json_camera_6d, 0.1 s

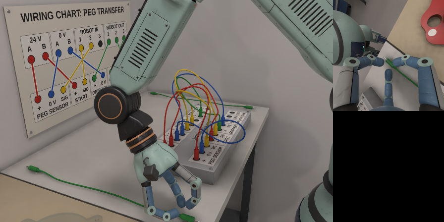R 35 198 612, 52 85 4, -73 41 54, 22, tips 0 -19 133, 17 10 132, -16 10 132. Base. Camera 436, -1 -93 -36
{"arm": {"position": [0.035, 0.198, 0.612], "rotation": [-0.447, 0.313, -0.838, -0.730, 0.414, 0.544], "gripper": 0.022, "thumb": [0.000, -0.019, 0.133], "index": [0.017, 0.010, 0.132], "middle": [-0.016, 0.010, 0.132]}, "base": [0.000, 0.000, 0.000]}

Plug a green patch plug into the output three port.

{"arm": {"position": [0.035, 0.204, 0.615], "rotation": [-0.447, 0.311, -0.839, -0.734, 0.408, 0.542], "gripper": 0.023, "thumb": [0.000, -0.019, 0.132], "index": [0.017, 0.010, 0.132], "middle": [-0.016, 0.010, 0.132]}, "base": [0.000, 0.000, 0.000]}
